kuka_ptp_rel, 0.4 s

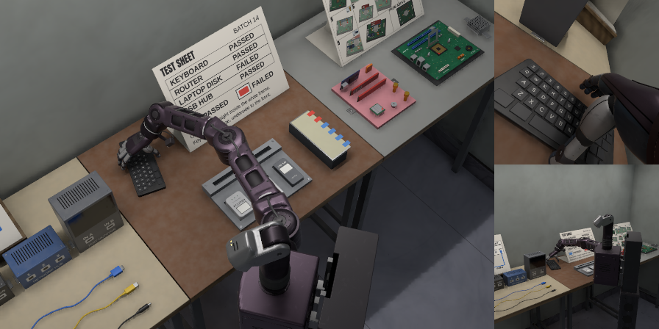R joints 83 56 -96 40 132 -60 -66, 576 -432 827, 1 2 -100, 80 60 2, 81, tips 13 -18 99, 18 97 100, 4 97 101, -11 98 98, -24 96 80. Torso joints 566. Base. Camera -65 568 2430, 16 -55 -82, -97 -26 -2

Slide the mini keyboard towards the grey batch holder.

PTP_REL {A1 -2.22, A2 -0.51, A3 1.03, A4 -0.96, A5 0.55, A6 1.00, A7 -0.95}
